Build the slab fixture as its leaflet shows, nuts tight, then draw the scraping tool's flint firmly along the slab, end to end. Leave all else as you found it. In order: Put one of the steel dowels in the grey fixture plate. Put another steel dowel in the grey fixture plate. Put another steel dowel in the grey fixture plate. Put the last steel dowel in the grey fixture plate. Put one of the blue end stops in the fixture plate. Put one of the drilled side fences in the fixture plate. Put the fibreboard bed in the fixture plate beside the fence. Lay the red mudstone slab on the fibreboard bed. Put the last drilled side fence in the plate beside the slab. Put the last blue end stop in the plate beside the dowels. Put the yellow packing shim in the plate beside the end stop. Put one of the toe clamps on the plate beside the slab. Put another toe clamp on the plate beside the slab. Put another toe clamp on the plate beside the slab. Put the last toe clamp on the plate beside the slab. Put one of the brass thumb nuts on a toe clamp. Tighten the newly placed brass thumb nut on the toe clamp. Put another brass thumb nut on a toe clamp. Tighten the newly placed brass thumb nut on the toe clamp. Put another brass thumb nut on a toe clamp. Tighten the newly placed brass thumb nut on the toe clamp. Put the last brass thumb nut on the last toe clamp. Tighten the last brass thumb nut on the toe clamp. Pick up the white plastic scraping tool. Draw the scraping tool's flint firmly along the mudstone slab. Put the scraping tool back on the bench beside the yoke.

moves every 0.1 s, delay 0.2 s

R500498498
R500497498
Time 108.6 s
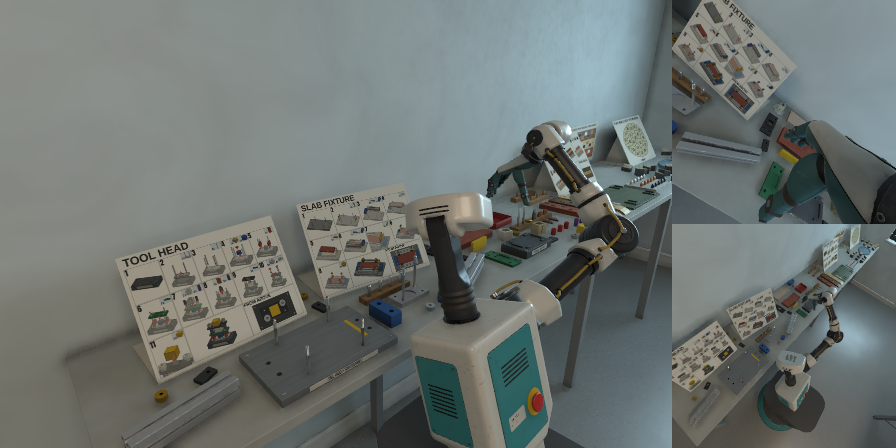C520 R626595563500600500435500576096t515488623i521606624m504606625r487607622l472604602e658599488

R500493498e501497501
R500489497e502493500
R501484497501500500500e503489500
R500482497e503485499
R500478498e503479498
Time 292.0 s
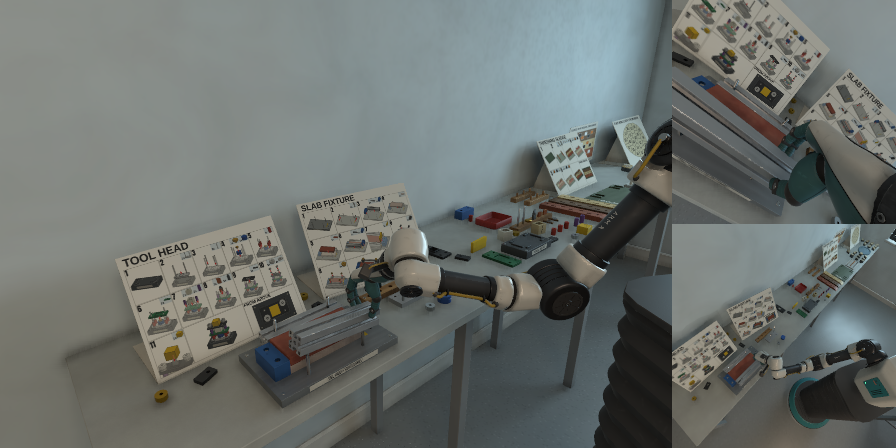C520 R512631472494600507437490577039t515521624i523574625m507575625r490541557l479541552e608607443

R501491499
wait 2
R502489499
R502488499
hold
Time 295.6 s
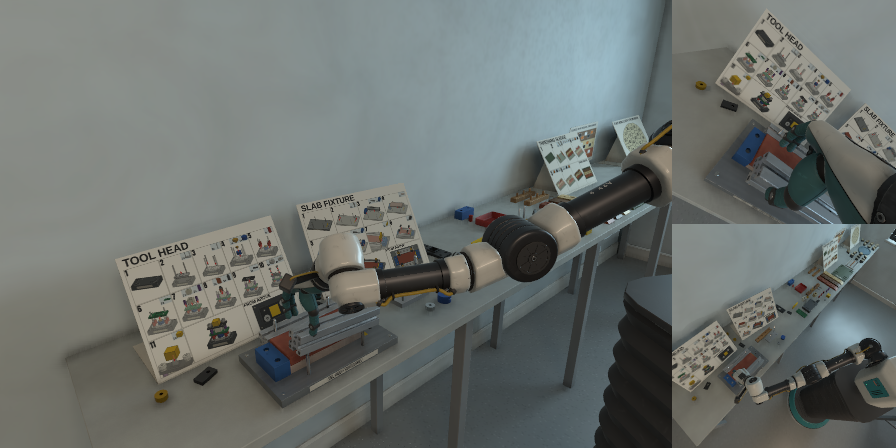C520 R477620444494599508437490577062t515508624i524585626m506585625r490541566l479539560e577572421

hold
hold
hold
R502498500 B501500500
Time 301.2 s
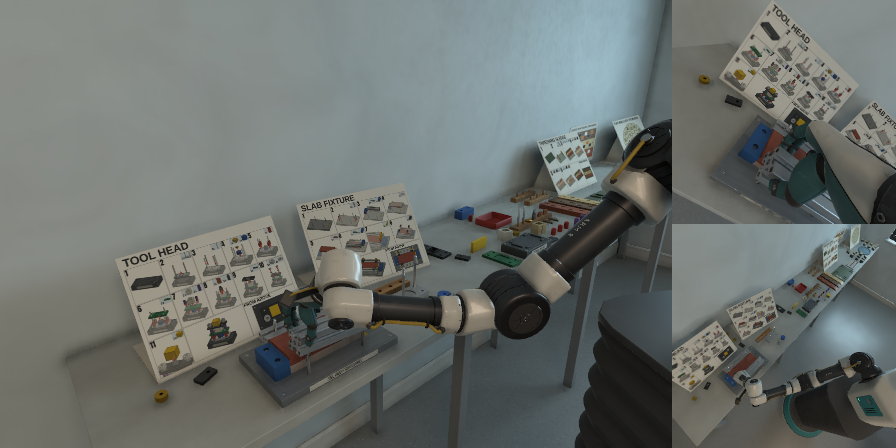C520 R477628443493599508437490577039t515519624i524573625m506573625r490540561l479539556e575597416

hold
hold
R500498500t505543483i497478493r500501498l500501499
R499498501
hold
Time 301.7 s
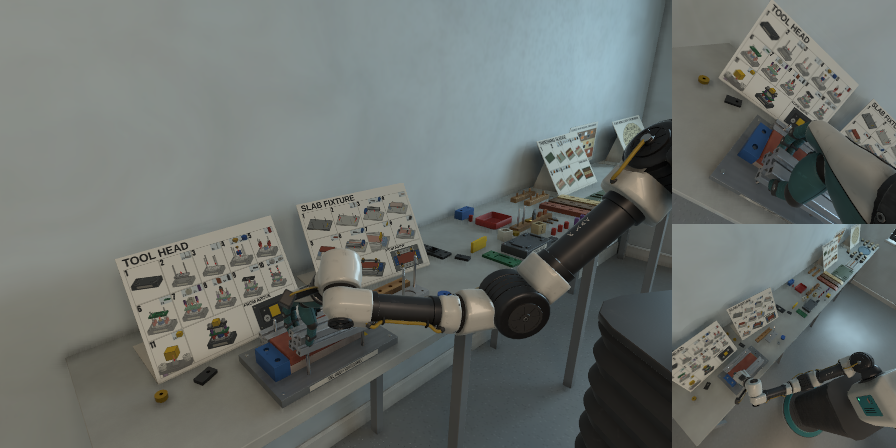C520 R477628444494599508437490577039t515519624i524572625m506573625r490540558l479539553e575597416

R500498501r499501499l500501499
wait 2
R500498501r500502499l500501499
R499498502
hold
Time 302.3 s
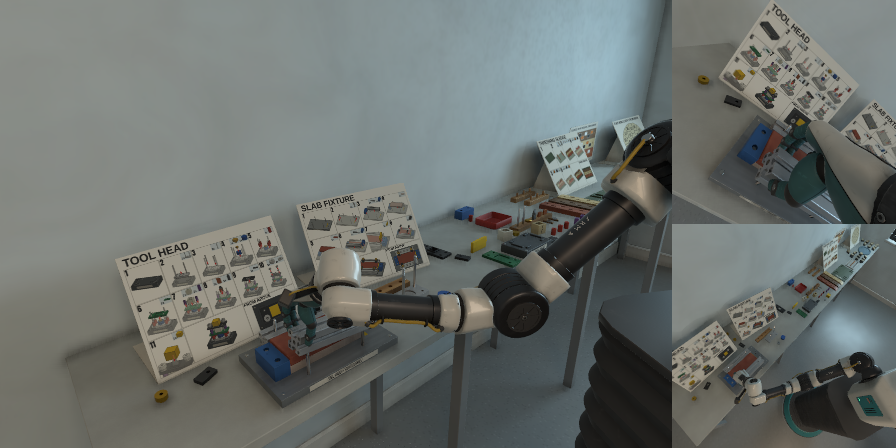C520 R477628444494600508437490577039t516519624i524572625m506572625r490542557l478541552e575597416

hold
hold
hold
R502497498
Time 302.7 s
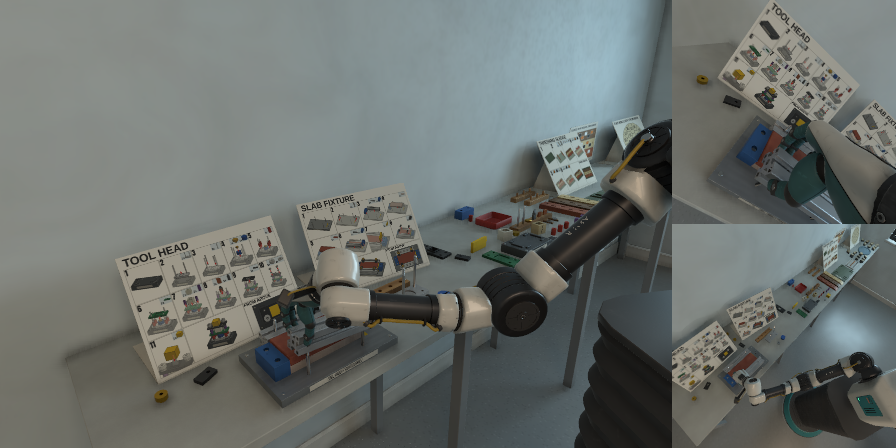C520 R476628445494600508437490577039t516518624i524572625m506572625r490543556l478542551e574597417

R502499498
R502500498
R501501498
R502502498
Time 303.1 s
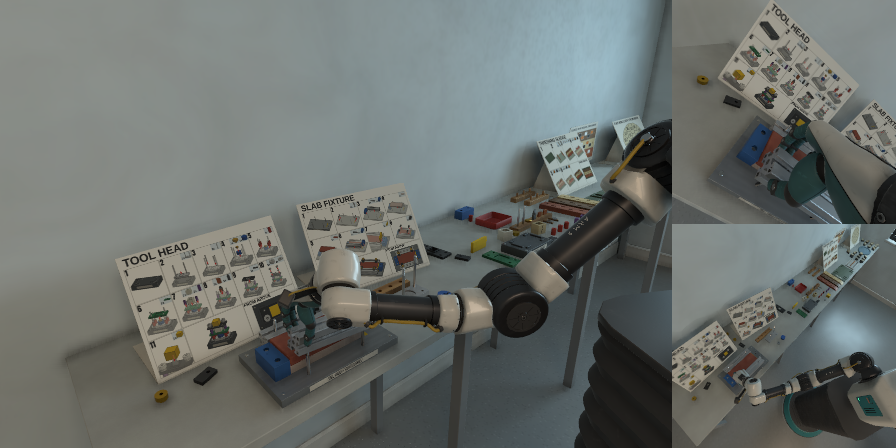C520 R476629444493599508437490577039t516519624i524572625m506572625r490543556l478542551e575597417

R502503499t503544483
R501503499
R501503500
R502502500
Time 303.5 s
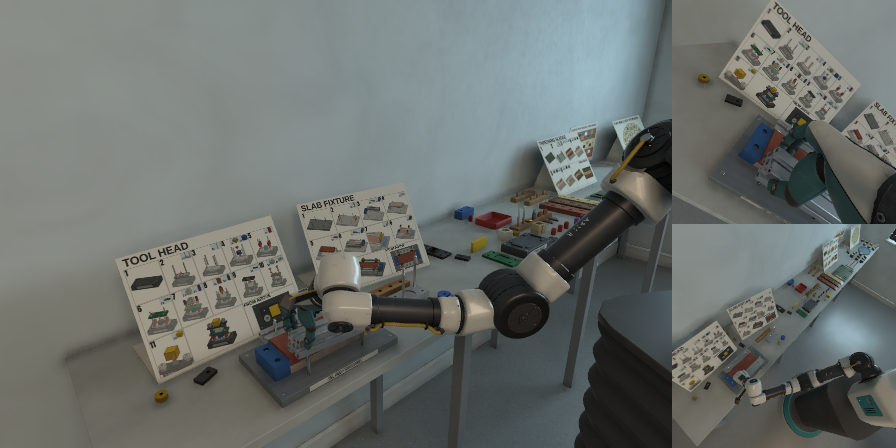C520 R476630444493599508437490577039t516519624i524572625m506572625r490543556l478542551e575597416

R502501500
hold
R502499500
hold
